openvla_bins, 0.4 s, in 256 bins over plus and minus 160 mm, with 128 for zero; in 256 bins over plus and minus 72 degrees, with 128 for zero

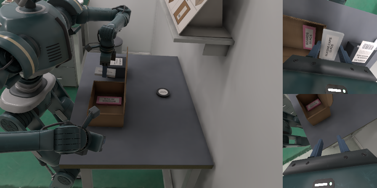R -153 146 778, 13 17 98, 95 24 -17, 46. L -180 -114 1173, -16 74 66, -2 -67 74, 55. Base. Camera 1605, 8 -77 -63

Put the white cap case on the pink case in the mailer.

128 128 128 128 128 128 107 135 169 90 125 132 123 124 128 128 128
